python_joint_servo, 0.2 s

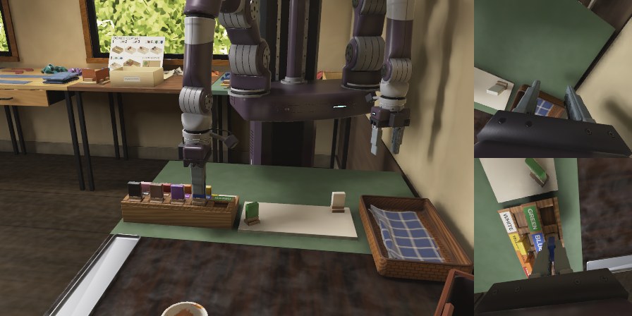R joints 36 34 22 114 0 10 74, 321 -381 102, 0 0 -100, 94 -35 1, 12. L joints -8 -1 48 123 0 10 5, 276 160 146, 0 0 -100, 5 100 0, 50. Torso joints 670. Base. Camera 1214 -479 525, -91 20 -36, 21 98 0
right.servo_j([0.636, 0.586, 0.377, 1.993, 0.000, 0.179, 1.291])
right.gripper.move(0.012)
left.servo_j([-0.132, -0.014, 0.846, 2.142, -0.007, 0.170, 0.089])
left.gripper.move(0.050)
torso.move(0.670)
base.move(0.000, 0.000, 0.000)

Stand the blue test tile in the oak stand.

right.servo_j([0.634, 0.603, 0.385, 1.985, -0.002, 0.161, 1.294])
right.gripper.move(0.009)
